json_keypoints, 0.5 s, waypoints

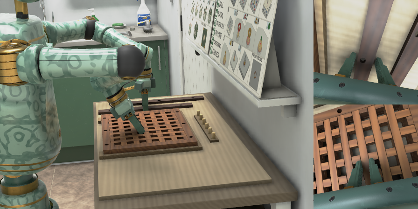R 420 -36 46, 50 1 -86, -1 -100 -2, 17. L 469 290 25, 0 0 -100, 3 100 1, 46. Base. Camera 300 -1679 606, 10 95 -28, 99 -12 -5
{"right": {"points": [359.8, -37.5, 149.4, 420.4, -17.5, 46.2, 420.2, -54.1, 45.4]}, "left": {"points": [468.7, 289.6, 145.3, 470.1, 323.0, 25.4, 468.2, 257.3, 25.1]}, "base": [0.0, 0.0, 0.000]}

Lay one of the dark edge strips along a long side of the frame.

{"right": {"points": [361.5, -37.5, 146.4, 421.2, -10.1, 42.7, 420.9, -61.7, 41.8]}, "left": {"points": [469.1, 289.6, 145.2, 470.2, 312.8, 25.3, 468.9, 267.6, 25.1]}}
